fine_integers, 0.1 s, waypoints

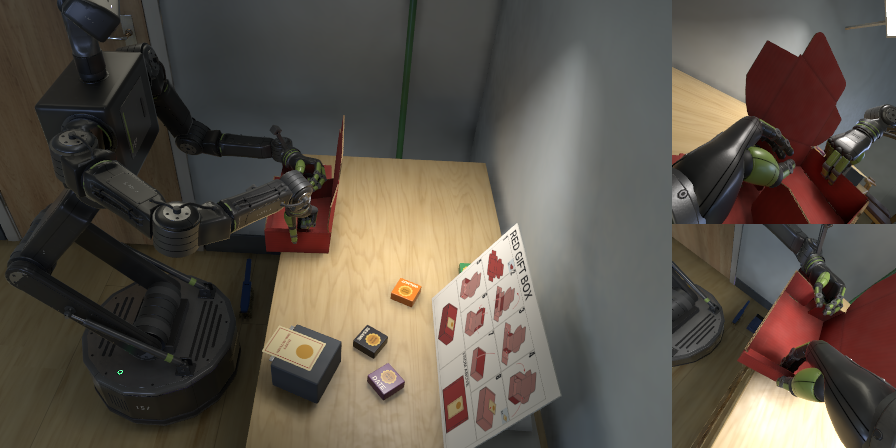R 498 -145 836, -1 -24 -97, 5 97 -24, 4, tips 16 52 123, 23 70 124, 7 71 123, -10 43 56, -22 42 51. L 515 60 850, 0 -99 -14, -96 4 -29, 5, tips 18 -40 123, 24 -58 125, 7 -61 125, -10 -41 65, -22 -40 59. Base. Camera 641 -1244 1888, -2 74 -67, 100 5 2
49806,-14500,83620,-816,-31106,3752,391,1576,5159,12318,2319,6996,12428,671,7105,12294,-1025,4338,5582,-2212,4208,5086,51507,6003,84979,11385,-15403,13447,508,1780,-3982,12342,2362,-5847,12506,696,-6133,12533,-990,-4080,6490,-2170,-3951,5881,0,0,0

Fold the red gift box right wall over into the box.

49860,-14578,82532,-874,-30791,5389,0,1868,7926,10796,2203,5937,12211,604,6092,12057,-1074,4314,5548,-2173,4202,5082,51393,5845,84128,11368,-15270,13372,736,1471,-3576,12367,2360,-5854,12505,584,-5851,12465,-994,-4080,6503,-2147,-3953,5886,-15,-14,2
